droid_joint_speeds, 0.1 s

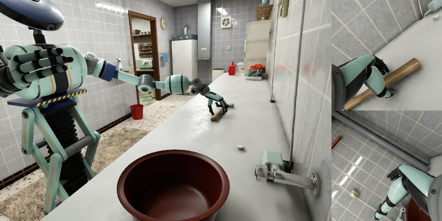R joints 15 47 3 146 13 -54 130, 503 -282 1304, 71 69 15, 68 -72 11, 96, tips 15 -12 123, 21 106 124, 4 106 125, -13 107 122. L joints 51 40 -22 45 61 -49 -26, 720 493 937, 18 -1 -98, -98 7 -18, 50, tips 15 -16 124, 24 -81 125, 6 -81 125, -10 -40 66. Torso joints 462. Camera 904 -585 1305, -42 86 -30, 90 42 -5

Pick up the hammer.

[-0.06, 0.05, 0.10, 0.00, 0.07, 0.04, 0.01, 0.00, 0.000, 0.000, 0.000, 0.000, 0.000, 0.000, 0.000, 0.000, 0.000, 0.000, 0.000, 0.000, 0.06, 0.04, -0.02, 0.08, -0.06, -0.07, 0.09, 0.47, 0.001, 0.077, -0.003, 0.000, -0.024, 0.007, 0.000, -0.023, 0.007, 0.000, 0.002, 0.017, 0.000]
